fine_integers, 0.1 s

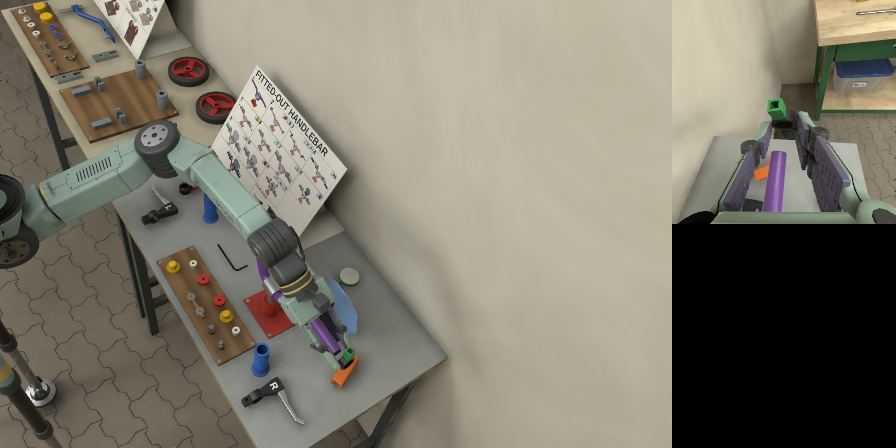R 658 -574 241, 19 -74 -65, -98 -10 -16, 31. Base. Camera 250 -908 1263, 44 45 -78, 82 -56 14
65796,-57377,24067,17984,-17456,9880,3055,0,0,0

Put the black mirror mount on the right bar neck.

66633,-56778,21367,16952,-18857,10471,0,-2,-11,-1
